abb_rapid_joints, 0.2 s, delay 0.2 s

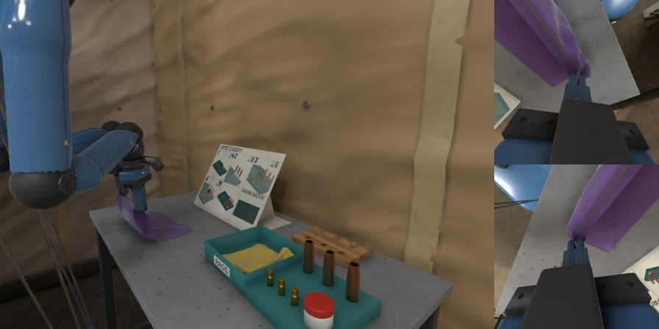R joints -38 -13 122 -4 -105 -88, 312 -56 119, 9 -1 -100, 82 57 7, 2. L joints -12 -15 123 0 -103 -133, 350 158 117, 9 -2 -100, -57 82 -6, 3. Torso joints 773. Base. Camera -63 -849 399, 72 67 -18, 68 -73 0
T_ROB_R: MoveAbsJ [-37.7,-13.2,121.8,-4.1,-104.7,-87.9], vmax, fine, tool0;
T_ROB_R: g_MoveTo 2.3;
T_ROB_L: MoveAbsJ [-12.0,-14.8,122.9,0.0,-103.0,-133.0], vmax, fine, tool0;
T_ROB_L: g_MoveTo 2.8;
Set_torso [772.8];
Set_base [0.0,0.0,0.0];

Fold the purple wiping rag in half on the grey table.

T_ROB_R: MoveAbsJ [-36.5,-12.6,120.3,-3.7,-104.4,-89.8], vmax, fine, tool0;
T_ROB_R: g_MoveTo 3.1;
T_ROB_L: MoveAbsJ [-12.4,-14.2,121.6,-0.4,-102.7,-132.0], vmax, fine, tool0;
T_ROB_L: g_MoveTo 3.3;
